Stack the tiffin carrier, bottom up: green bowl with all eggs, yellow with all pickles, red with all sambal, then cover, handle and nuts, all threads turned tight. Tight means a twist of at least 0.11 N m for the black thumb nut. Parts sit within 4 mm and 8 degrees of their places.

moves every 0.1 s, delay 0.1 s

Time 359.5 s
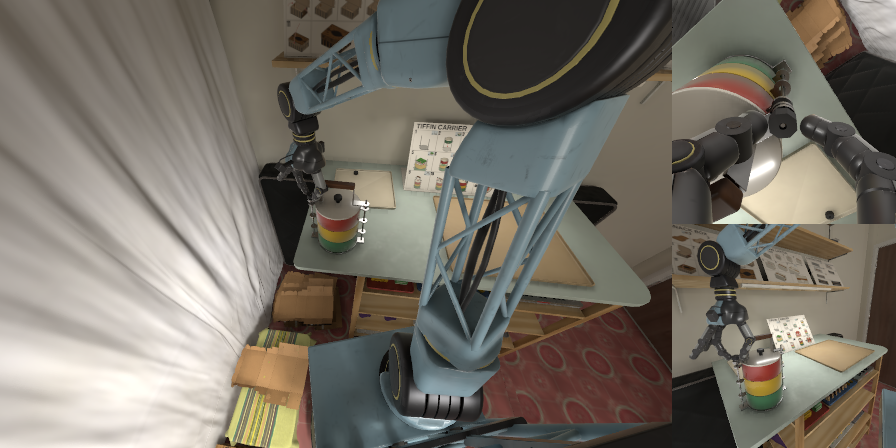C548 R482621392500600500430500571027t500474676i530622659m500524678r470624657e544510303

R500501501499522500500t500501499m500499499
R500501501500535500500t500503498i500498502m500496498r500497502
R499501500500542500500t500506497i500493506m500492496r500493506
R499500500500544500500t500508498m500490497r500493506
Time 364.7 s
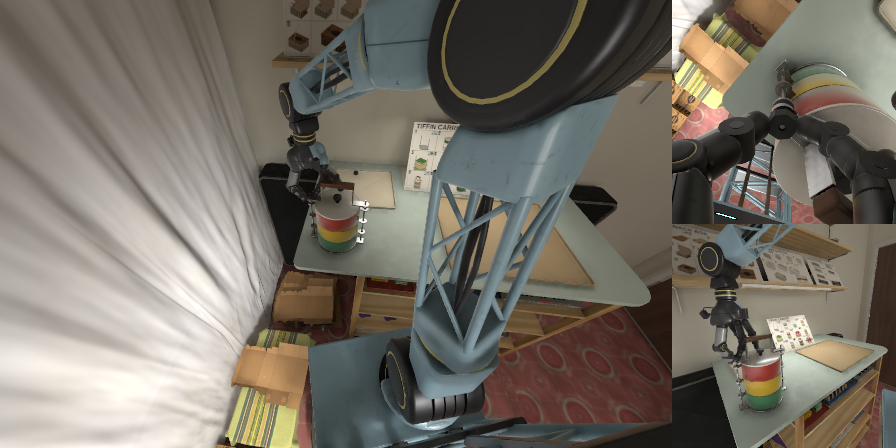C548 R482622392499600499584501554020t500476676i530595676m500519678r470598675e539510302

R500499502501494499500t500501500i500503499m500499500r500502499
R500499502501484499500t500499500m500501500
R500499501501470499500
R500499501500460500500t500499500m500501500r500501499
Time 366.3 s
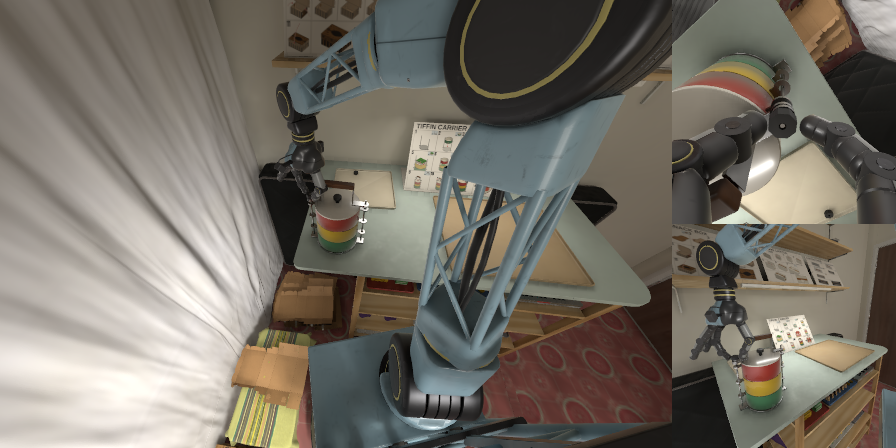C548 R482621393500600501429500571028t500473676i530620661m500524678r470620661e543510304

Ri500504497r500503497
Rt500503500m500497500
Rt500504500m500496500
Rt500504500m500496500
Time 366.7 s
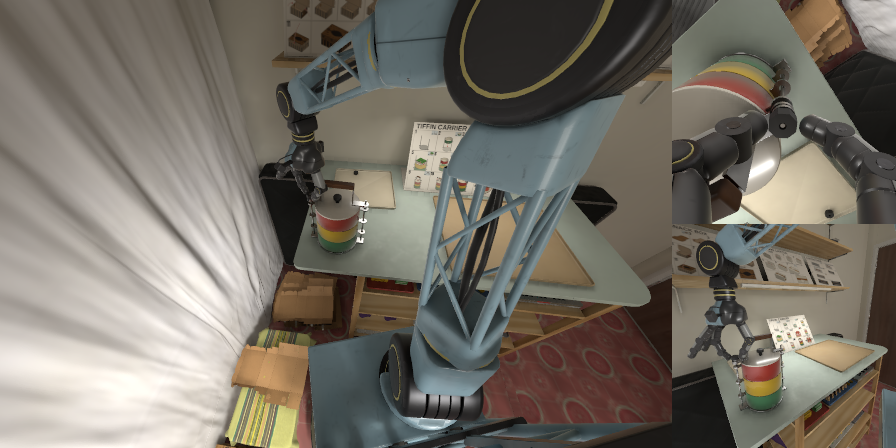C548 R482621393500600501430500571025t500474676i530625657m500523678r470624658e543510304

Rt500499500m500496500
Rm500495500
Rt500505499i500499501m500494498r500499501
Rt500513496i500495504m500485494r500495504
Rt500519493i500493506m500475488r500493506
R500500500499509500500i500493506m500474488r500492506
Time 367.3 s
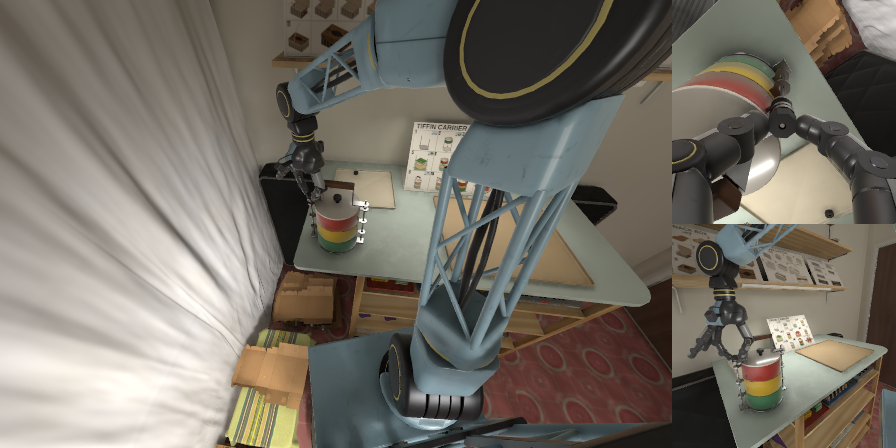C548 R482621393500600501430500571020t500476676i530623658m500519678r470623658e543510304

R500501501499524500500t500518493i500492506m500473488r500492506
R500501501499535500500i500492506m500474488r500492506
R500500500500539500500i500492506r500492505
R500500500500540500500i500492505r500492505
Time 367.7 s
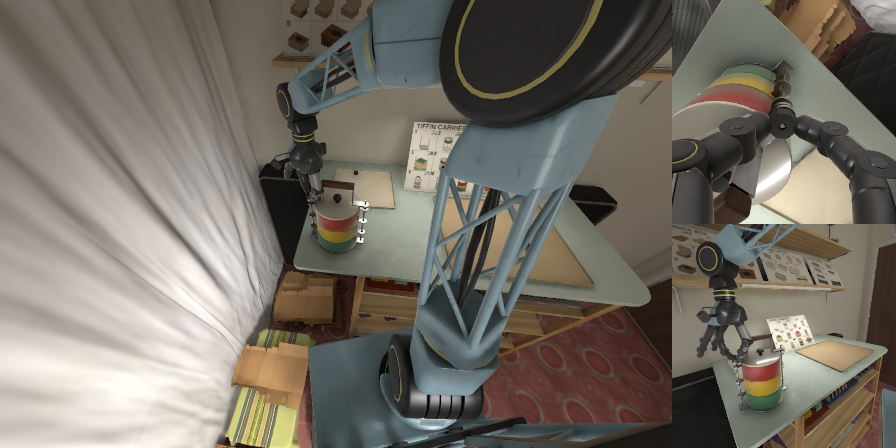C548 R482621393500600500453501588018t500477675i530614666m500518677r470613666e542510304

R500500501500540500500i500492505r500492505
R500501501500539500500r500492505
R500500501501539500500i500494503r500492504
R500500501501539500500r500491504
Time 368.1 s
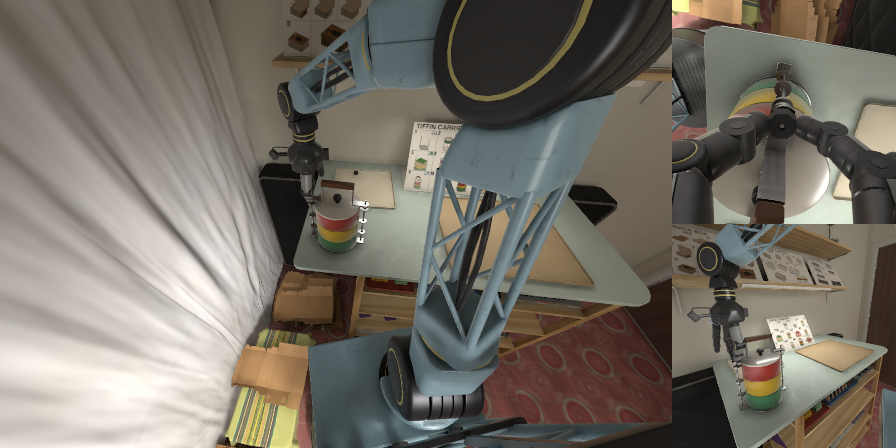C548 R482621393500600499515501599018t500477675i530605672m500518677r470603672e541510303

R500500501500539500500i500495502r500493503
R500500501500529500500i500495502m500475489
R500500501500515500500
Ri500496502
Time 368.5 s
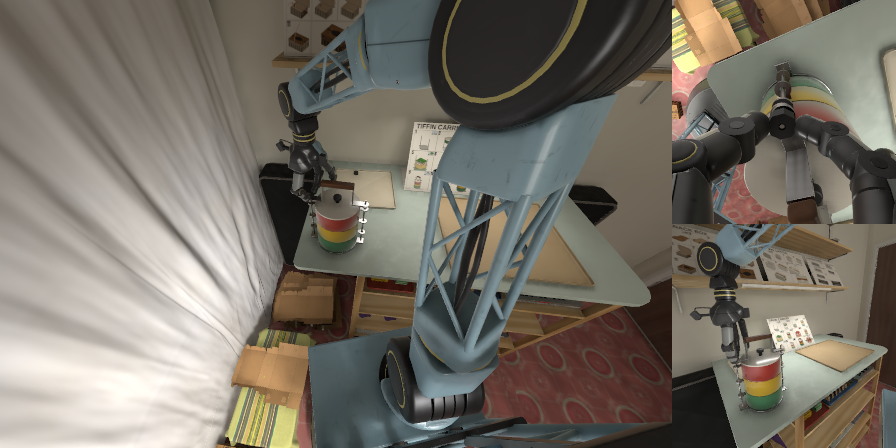C548 R482621393500600499556500583019t500476676i530598675m500519677r470595676e540510302

hold
hold
hold
R498500501t500518493m500476489
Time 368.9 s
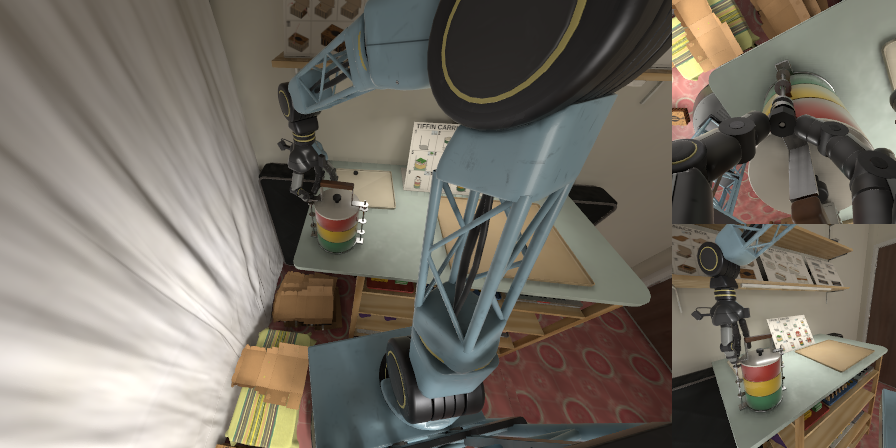C548 R482621393500600499559500581019t500476676i530595676m500518677r470595676e539510302

Rt500509497m500488496
Rt500499500m500499500
Rm500501500
Rt500499500
hold
Rt500499500i500502499m500501500r500502499
Rt500495500i500506497m500506500r500505498
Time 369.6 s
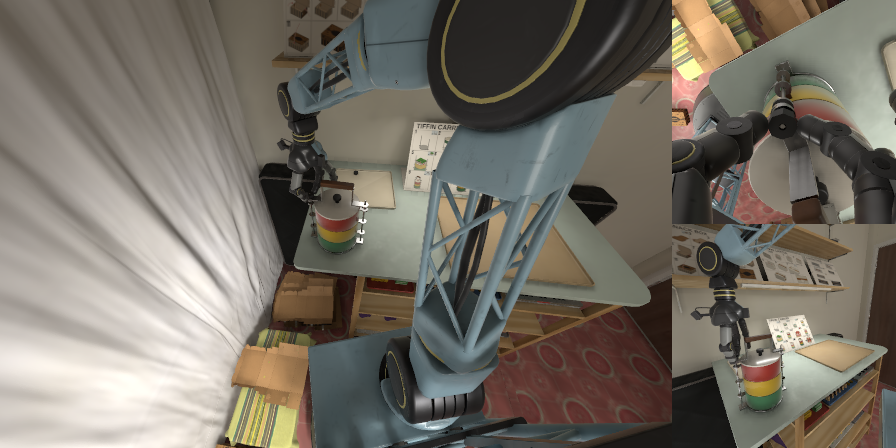C548 R482621393500600500559500581024t500474676i530595676m500521678r470595676e539510302

Rt500494500i500517491m500507500r500515492
R501500500i500519489r500517491
Rt500499500i500518489m500502500r500516490
R501497500i500513490r500514490
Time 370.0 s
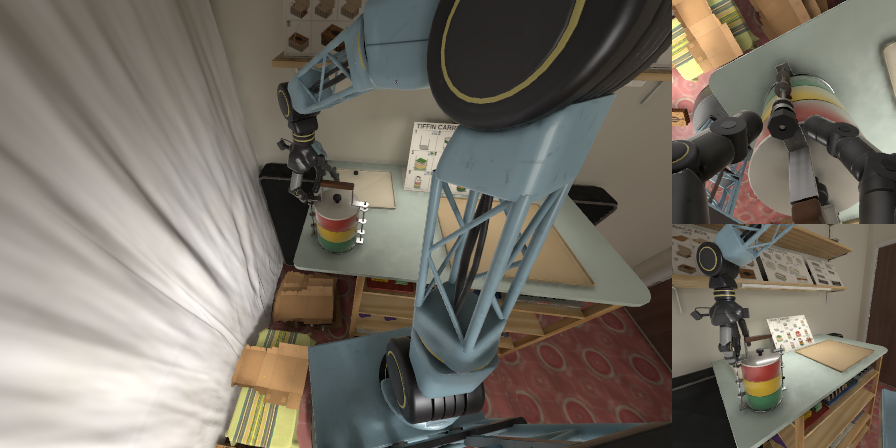C548 R482621393500600500559500581036t500469676i530612667m500528678r470610668e540510302

R500491500i500510492r500512491
R500485500t500501500
R501480500i500504497r500504496
R504474503500496500500
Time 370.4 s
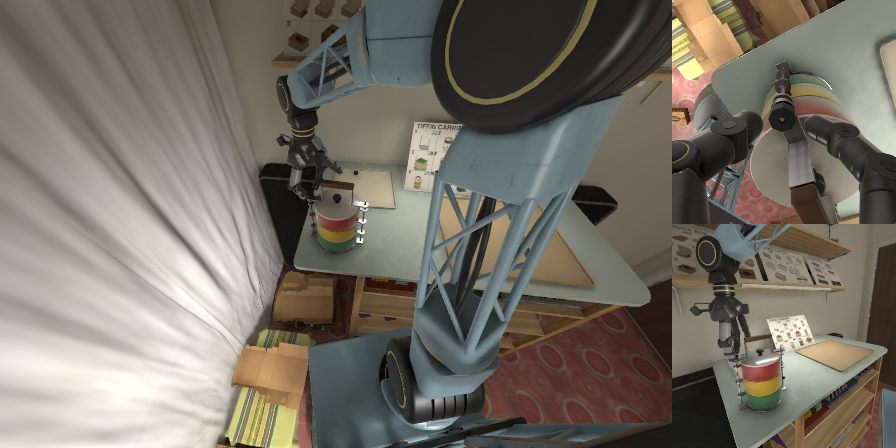C548 R482616393500600500559500581035t500470676i530624658m500528678r470624658e540509300

R508467507500491500500r500501499
R512466511500486500500i500501499r500503497
R515470513500483500500i500502498r500503497
R516477515499482500500r500505496e507501506
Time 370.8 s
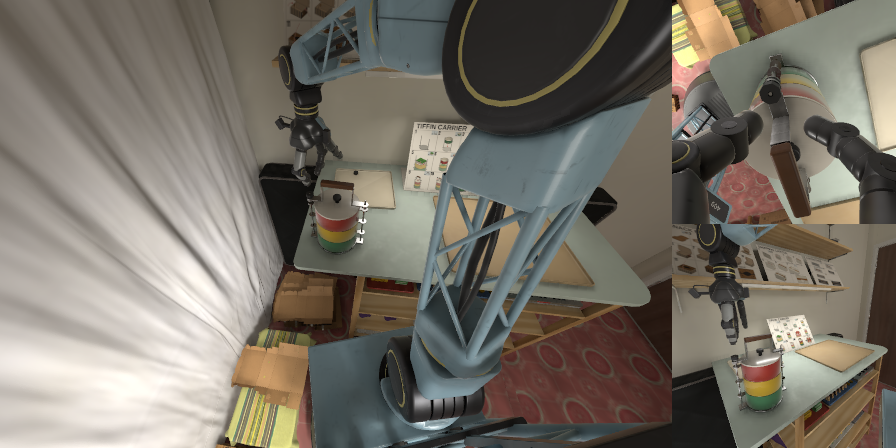C548 R486604396500600500546500589034t500470676i530623659m500528678r470621660e541509298

R517483517499482499500
R517490518500481499500r500505496
R516495518500481500500r500504497
R515500519500482500500r500501498
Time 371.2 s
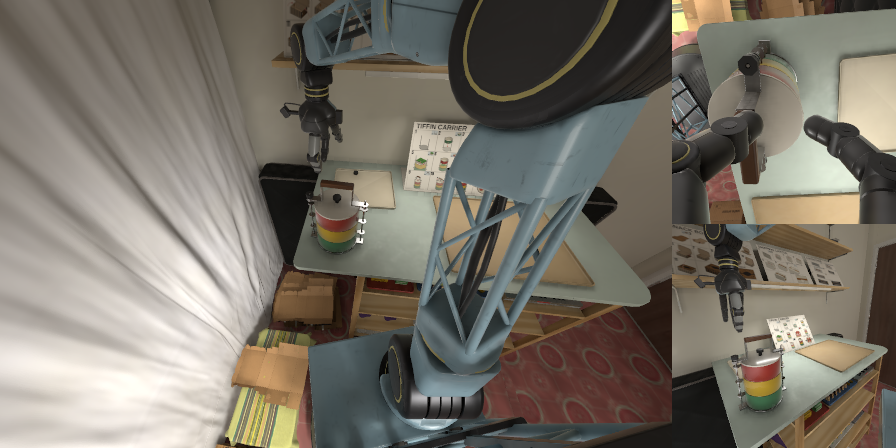C548 R493598403500600500521500598034t500470676i530623659m500528678r470624658e543509300

R516505521500482500500
R515510522500481500500r500501499
R514516522500481500500r500505496
R514523524500482500500r500505496
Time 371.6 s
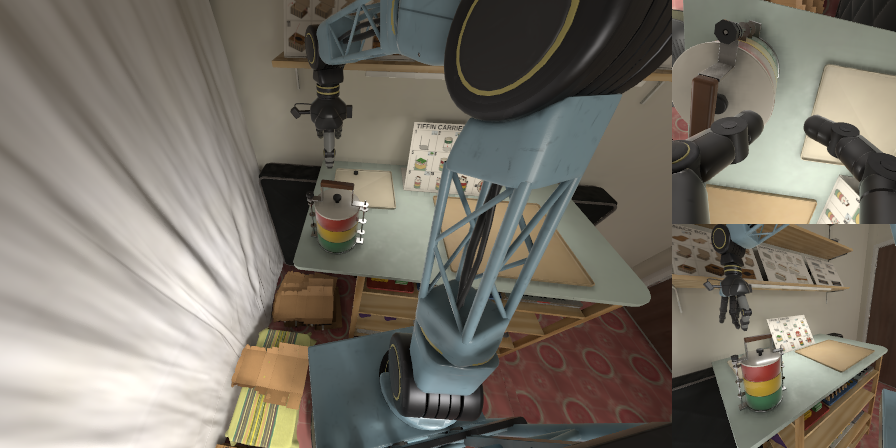C548 R499600412500600499493501600034t500470676i530623659m500528678r470621660e545511307

R514528526500482500500r500502498
R513532528501482500500
R512536529501481500500r500501499
R512540531501481500500
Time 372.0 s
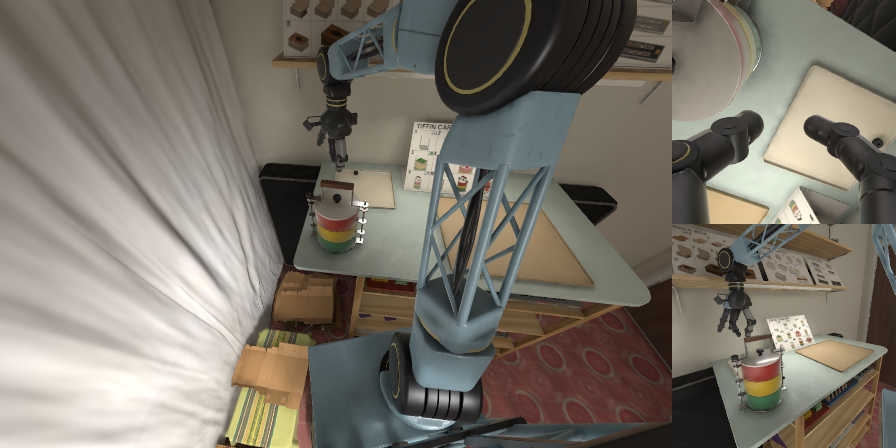C548 R504613423500600499467501595034t500470676i530623659m500528678r470622659e547515318

R513542533501482500500
R513542534501482500500e512522539
R512540535501481500500
R513539537501481500500
